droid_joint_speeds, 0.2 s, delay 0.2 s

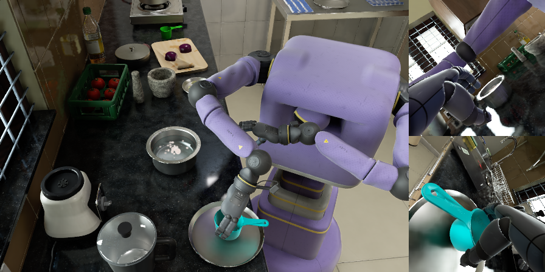R joints 106 22 -105 88 55 -79 66, 626 -146 56, 2 -33 -95, 100 0 2, 71, tips 15 -2 106, 26 84 106, 7 84 106. L joints 85 9 -84 115 26 -37 55, 367 -195 144, 16 -62 -77, -20 74 -64, 50, tips 17 -7 106, 26 -73 106, 7 -73 106. Torso joints 298. Camera 1177 43 899, -68 -32 -66, -43 90 0

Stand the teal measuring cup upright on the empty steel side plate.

[0.00, 0.00, 0.00, 0.00, 0.00, 0.00, 0.00, 0.32, 0.000, 0.000, 0.000, 0.000, 0.000, 0.000, 0.000, 0.000, 0.000, 0.00, 0.00, 0.00, 0.00, 0.00, 0.00, 0.00, 0.39, 0.000, 0.000, 0.000, 0.000, 0.000, 0.000, 0.000, 0.000, 0.000, 0.000]
